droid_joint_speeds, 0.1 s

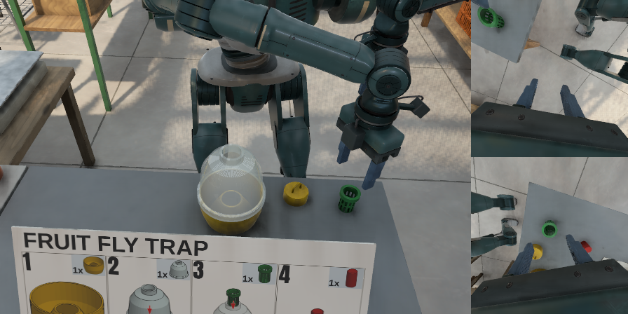R joints 106 -11 -111 63 -64 78 139, 466 115 115, 0 -1 -100, 94 33 0, 65. L joints 123 60 -112 140 -74 83 -9, 287 203 151, 0 0 -100, -100 -8 0, 46. Torso joints 329. Base. Camera 951 -184 643, -71 10 -69, 13 99 2

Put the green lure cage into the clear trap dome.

[-0.14, -0.13, -0.06, -0.16, -0.05, -0.06, -0.01, 0.41, 0.00, 0.02, 0.00, 0.00, -0.01, 0.00, -0.01, 0.58, 0.000, 0.000, 0.000, 0.00]
